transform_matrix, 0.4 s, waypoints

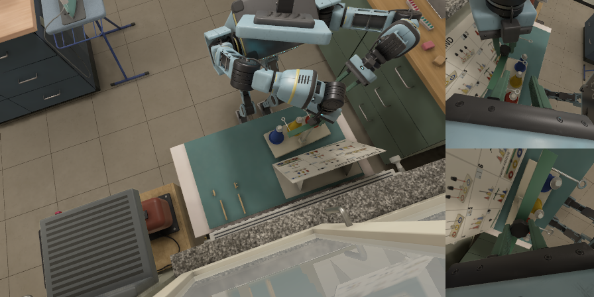R 540 0 1055, 0 0 -100, -78 -63 0, 32. L 470 105 1129, 13 -75 -65, -99 -17 0, 38. Base. Camera 826 -434 2037, -30 3 -95, 34 94 -7
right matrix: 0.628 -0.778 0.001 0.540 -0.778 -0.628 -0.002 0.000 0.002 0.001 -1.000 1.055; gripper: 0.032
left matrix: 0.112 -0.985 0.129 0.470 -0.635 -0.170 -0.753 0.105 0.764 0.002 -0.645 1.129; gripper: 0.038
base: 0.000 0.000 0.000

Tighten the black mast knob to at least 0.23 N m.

right matrix: -0.142 -0.990 -0.001 0.542 -0.990 0.142 -0.023 -0.002 0.023 -0.003 -1.000 1.054; gripper: 0.022
left matrix: 0.112 -0.985 0.128 0.470 -0.635 -0.170 -0.753 0.105 0.764 0.003 -0.645 1.129
